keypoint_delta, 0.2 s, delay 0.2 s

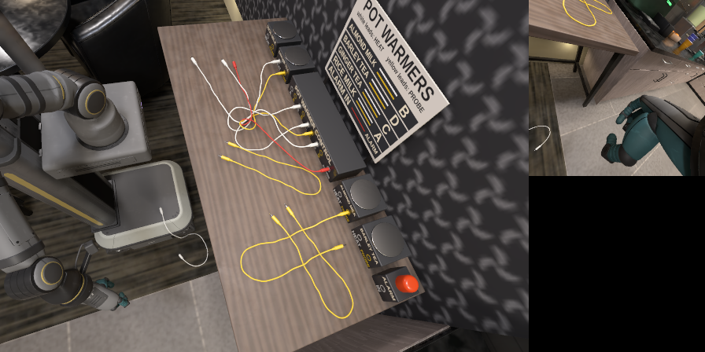R -257 755 -1, -9 98 20, 74 20 -64, 11, tips 14 23 90, 14 56 91, 6 37 62. Base. Camera 1591, 14 90 41, 99 -16 0

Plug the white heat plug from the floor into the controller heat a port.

R500542500497499502504501496t500500500i500500500m500500500
